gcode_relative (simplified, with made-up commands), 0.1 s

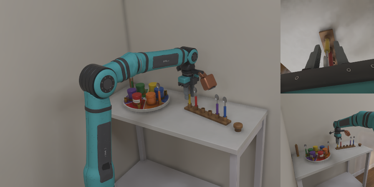R 470 -490 939, 0 0 -100, 59 -80 0, 32. Base. Camera -1040 -204 1690, 91 -2 -42, -7 -99 -11

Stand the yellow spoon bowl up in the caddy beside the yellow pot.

G4 P0
